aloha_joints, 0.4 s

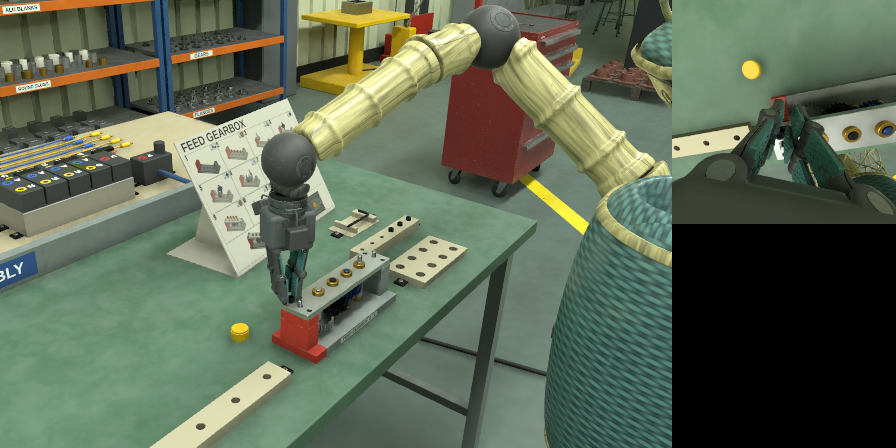R joints 129 -2 67 94 -49 -68 107, 591 275 932, 0 0 -100, -46 -89 0, 12. Torso joints 451. Base. Camera -40 1022 1527, 52 -73 -44, -80 -60 4
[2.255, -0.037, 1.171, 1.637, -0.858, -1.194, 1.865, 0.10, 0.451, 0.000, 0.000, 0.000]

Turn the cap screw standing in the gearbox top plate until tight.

[2.306, -0.052, 1.121, 1.652, -0.800, -1.155, 2.130, 0.19, 0.451, 0.000, 0.000, 0.000]
